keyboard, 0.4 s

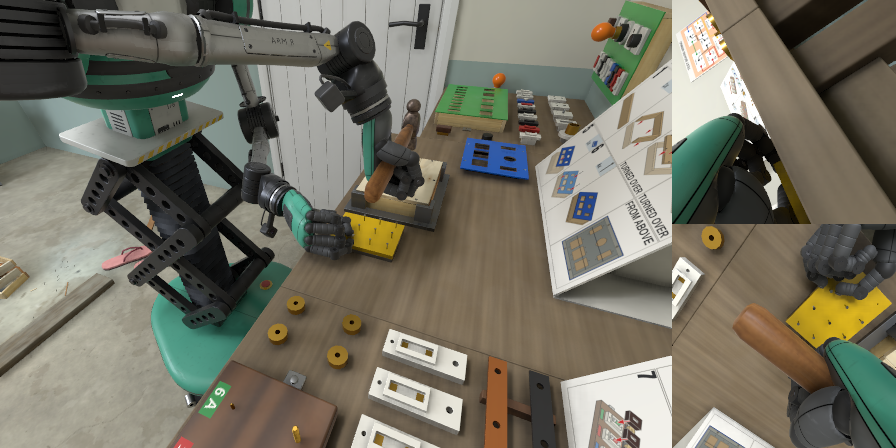R 132 257 397, 86 39 -33, -38 92 10, 0, tips 15 64 95, 21 42 64, 5 41 62, -10 37 61, -17 29 59. L 28 358 415, 99 13 -4, 4 -1 100, 2, tips 18 -34 106, 18 -60 108, 7 -43 75, -10 -40 66, -22 -39 59. Base. Camera 1185, -1 62 78, 100 2 0

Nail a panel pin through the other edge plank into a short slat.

L> d2 f1 x2 thumb 0 -5 0 index 1 5 0
